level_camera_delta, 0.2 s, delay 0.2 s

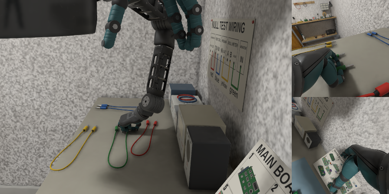R 5 31 374, 1 99 -13, 93 3 35, 96, tips 15 -12 123, 21 106 124, 4 106 125, -13 107 122. L -66 499 1079, 2 90 43, 100 1 -5, 2, tips 18 -34 106, 20 -58 107, 6 -43 67, -10 -40 59. Base. Camera 495, 1 30 96, 100 -2 0

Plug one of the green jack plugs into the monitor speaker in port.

R500500500 L500492498500501500498t501493497i501508496m500499496r500499498 B500500500
